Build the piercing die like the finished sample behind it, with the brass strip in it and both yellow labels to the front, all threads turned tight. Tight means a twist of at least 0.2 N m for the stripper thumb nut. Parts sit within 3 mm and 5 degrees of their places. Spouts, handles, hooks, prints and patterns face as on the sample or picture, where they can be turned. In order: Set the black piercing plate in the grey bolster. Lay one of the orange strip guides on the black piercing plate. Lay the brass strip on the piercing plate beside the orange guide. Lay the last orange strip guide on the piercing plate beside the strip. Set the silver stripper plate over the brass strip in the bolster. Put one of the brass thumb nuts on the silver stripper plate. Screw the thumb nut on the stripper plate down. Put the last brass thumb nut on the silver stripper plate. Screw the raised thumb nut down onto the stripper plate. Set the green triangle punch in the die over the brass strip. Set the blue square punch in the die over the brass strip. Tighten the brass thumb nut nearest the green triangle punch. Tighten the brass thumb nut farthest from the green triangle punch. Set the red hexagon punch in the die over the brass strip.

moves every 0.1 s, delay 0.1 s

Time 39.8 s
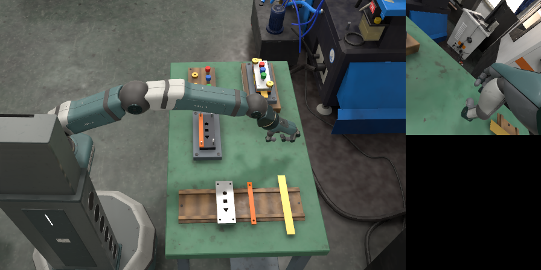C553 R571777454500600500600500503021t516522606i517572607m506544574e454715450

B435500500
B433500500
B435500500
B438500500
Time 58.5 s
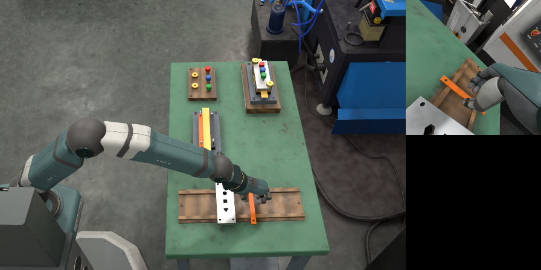C553 R543781402500600500600500502025t515527624i524567625m506567625e434690395

R500509500
R500503500
hold
Rt500505500i500496500m500495500
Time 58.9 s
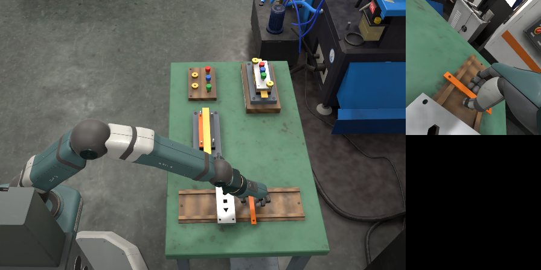C553 R543785402500600500600500502025t515527624i524567625m506567625e436692396

hold
Rt500505500i500496500m500495500
Rt500504500i500496500m500495500
Rt500504500i500496500m500495500
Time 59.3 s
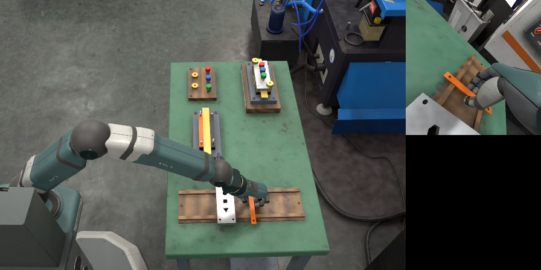C553 R543785402500600500600500502014t515532624i524562625m506561626e436692396

Rt499500500i500496500m500497500
Rt500499500m500500499
Rt500505498i500499499m500497498
Rt501508498
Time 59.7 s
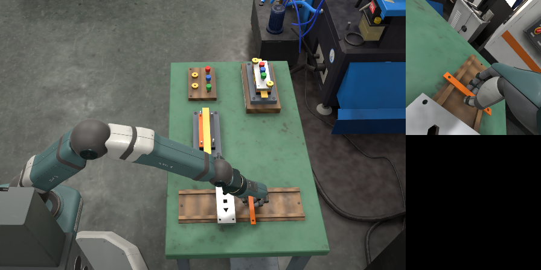C553 R543785402500600500600500502013t515531625i524559625m506560625e436692396

hold
hold
R499488500t500505499i499498500
R496477500
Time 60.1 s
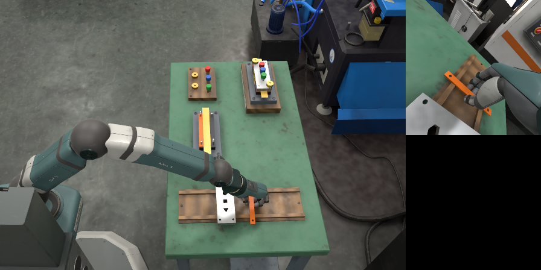C553 R543785402500600500600500502011t516533624i524561625m506559625e436692396

R483472499
R469475499
R458479499
R454484500
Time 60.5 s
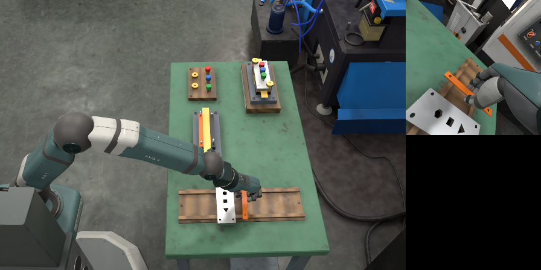C553 R534774402500600500600500502012t516533624i523560626m506559625e428685395

R454488500
R457489500
R467491500
R478494500
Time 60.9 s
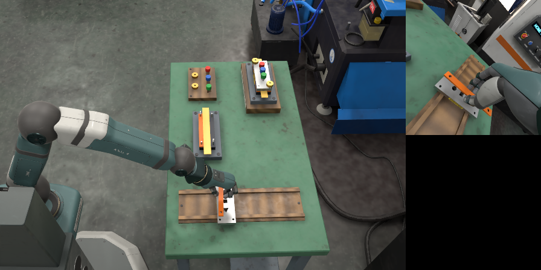C553 R516769402501600500600499502012t516533624i523560626m506559625e411675395

R489498500
hold
hold
hold
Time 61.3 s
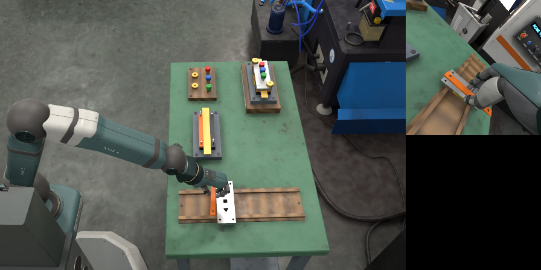C553 R511768402500600500600500502012t516533624i523560626m506559625e405673395

B503500500
B512500500
B525500500
B539500500
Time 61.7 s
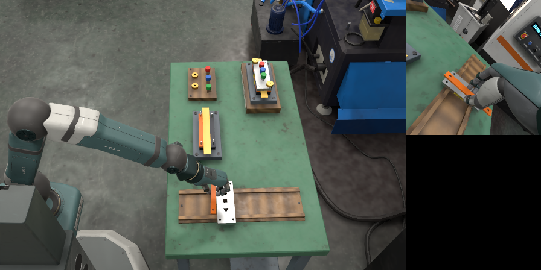C553 R512768404500600501600500502012t516533624i523560626m506559625e405673397

B550500500
B558500500
B563500500
B566500500
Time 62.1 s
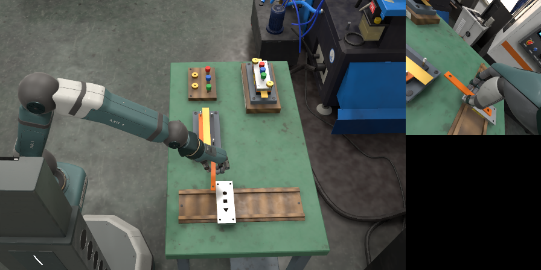C553 R512768426500600500600500502012t516533624i523560626m506559625e406673416

B565500499
B560500499
B553500500
B543500500
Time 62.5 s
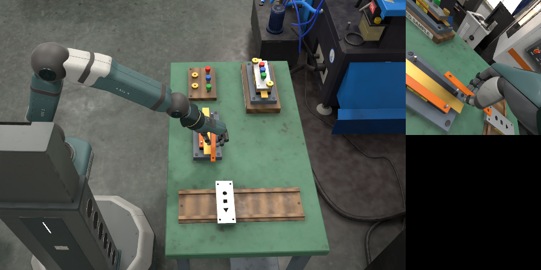C553 R512768452500600500600500502012t516533624i523560626m506559625e406673443

B531500500
B518500500
hold
Rt499505498
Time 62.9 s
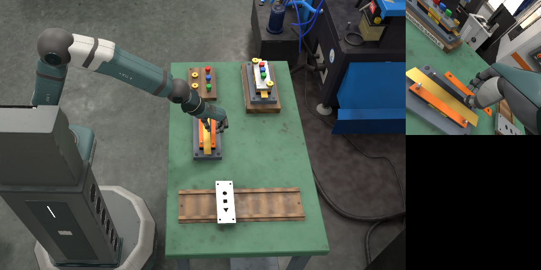C553 R512768464500600500600500502012t516533624i523560626m506559625e406673457

hold
hold
hold
hold
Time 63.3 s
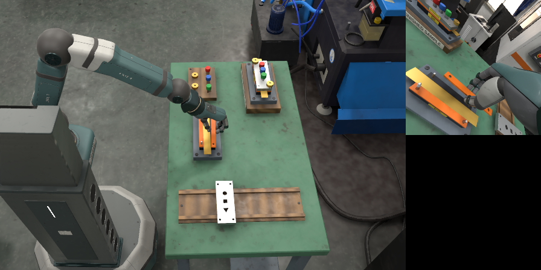C553 R512768464500600500600500502012t515533624i523560625m506559625e406673457

R500501504500499499500
R499502508
R499502510501499499500
R499502511501498499500
R499503511500498499500
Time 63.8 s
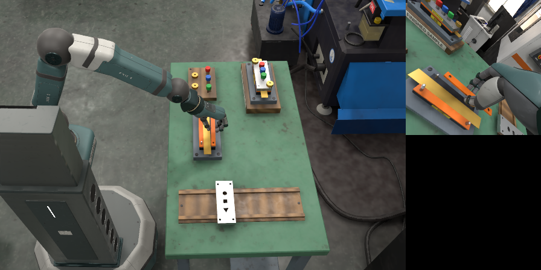C553 R512769466501600501600499503012t515533624i523560625m506559625e406673457

R499503511501498499500
R500503510501499498500
R500503508
R499503505500499499500
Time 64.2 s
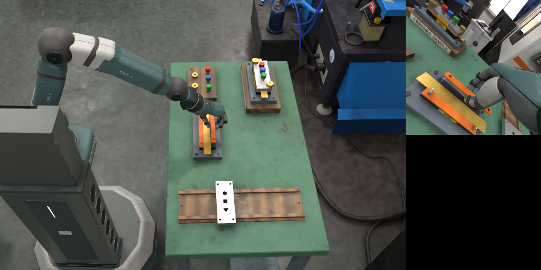C553 R512770470503600502600497506012t515533624i523560625m506559625e407673458

R500503502
R500502501
hold
hold
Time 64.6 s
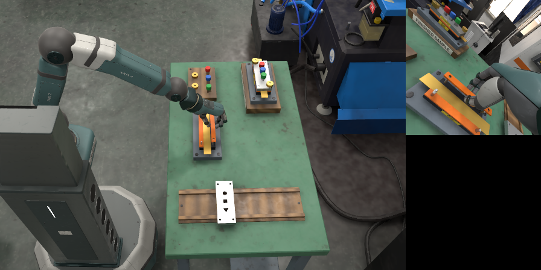C553 R512772472504600502600496507012t515533624i523560625m506559625e407674458

hold
R500503500
R500506500
R499506500
R499504500
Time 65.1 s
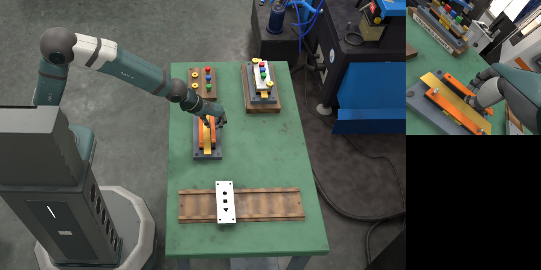C553 R512773472504600502600496507012t515533624i523560625m506559625e408674459

R500502500
hold
hold
hold
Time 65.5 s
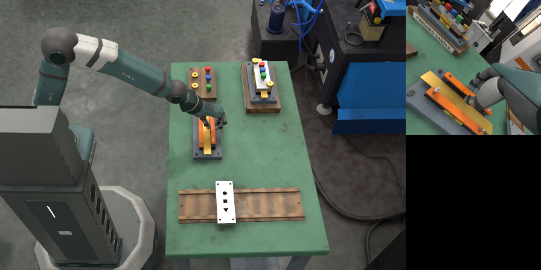C553 R512774472504600502600496507012t515533624i523560625m506559625e408674459

R500503500500500499500
R500506500
R500507500
R500506500501501500500t500503499i500498499
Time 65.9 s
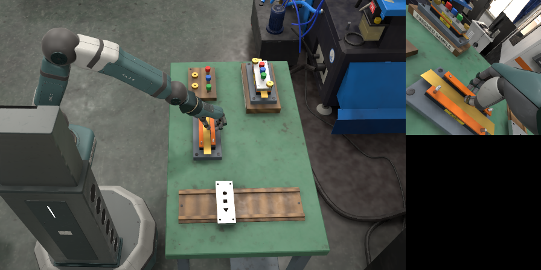C553 R512776472505600502600495507012t515533624i523560625m506559625e409674459

R500504500t500501500i500499500m500499500
Rt500499500i500501500m500501500
R500503500t500497500i500503500m500503500
Rt500495500i500505500m500505500
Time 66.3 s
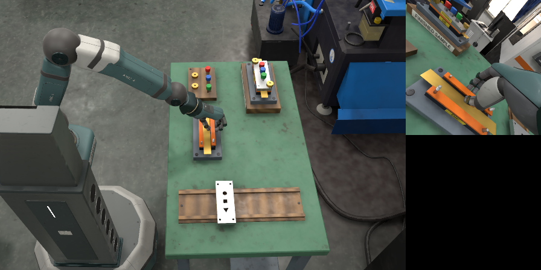C553 R512777472505600503600495506013t515533624i523561626m506560626e410675459

Rm500504500
Rm500502500
Rt500495501
Rt500495501
Rt500494502
Rt500493502
hold
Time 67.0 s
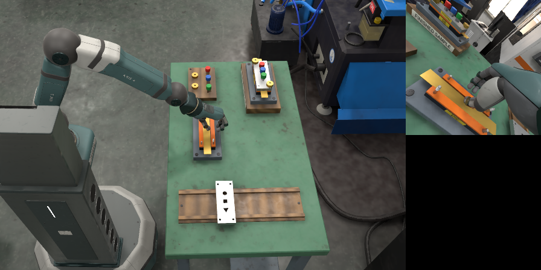C553 R512777472505600503600495506019t515531624i523566626m506565625e410675459

Rt500493501
R499502500t500493501
R499494500t500493501
R499484499
R504474496499500500500t500501500m500501500
R510472491499501501500t500497500i500506500m500507500
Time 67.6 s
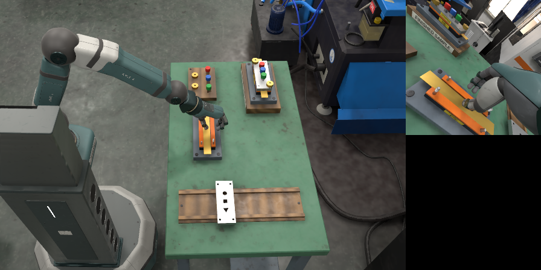C553 R512774472504600503600495506026t515524625i523566626m506565625e408674459

R518482486499502502500t500486500i500518500m500519500
R523495483499502503500t500480500i500522500m500522500
R520502484499502503500m500517500
R514502488499501502500
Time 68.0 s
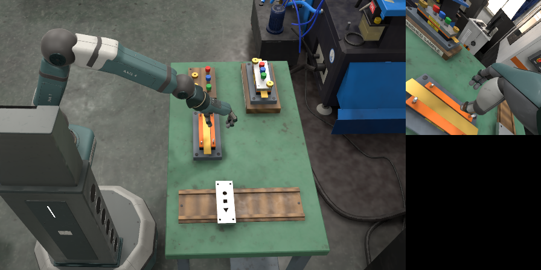C553 R519766467502600501600498504054t515513625i523581626m506581626e410675458

R507500494
R502500497
hold
hold
